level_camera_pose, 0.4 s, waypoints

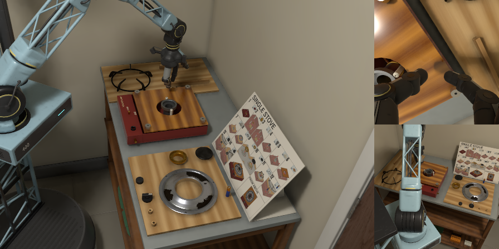R 14 1113 1585, 1 100 3, 36 -4 93, 27, tips 0 -27 176, 30 122 160, 0 23 178, -30 122 159. Base. Camera 1247, 5 65 75, 100 -8 0
R503778646501600503536496593027t500500500i500500500m500500500r500500500 B500500500

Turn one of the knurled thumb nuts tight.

R508778648499600502491497600030i500503497m500502500r500503498
